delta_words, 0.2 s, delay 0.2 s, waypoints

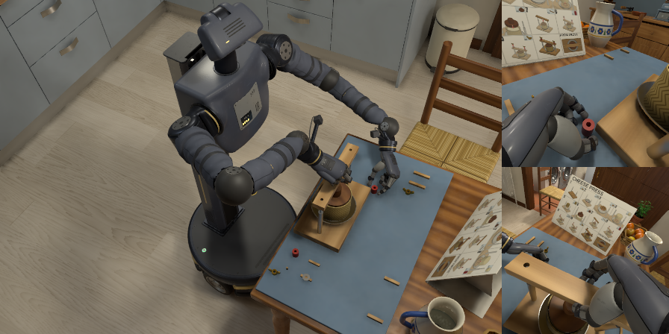R 174 1292 935, 14 95 26, 87 1 -50, 34, tips 16 22 124, 24 71 125, 6 72 125, -10 43 56, -22 42 51. L 334 1500 1022, -55 74 -38, -57 0 82, 20, tips 15 -22 124, 15 -71 125, 6 -43 74, -10 -40 66, -21 -39 59. Base. Camera 2295, -6 79 60, 100 8 0

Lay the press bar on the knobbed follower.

R down 36 cw 1 tipright 1 close 15t503531490i497483495m499484494r500499500l501498501 L right 0 tipright 1 open 1t500500500i500500500m500500499r500499500l500500499 B500500501
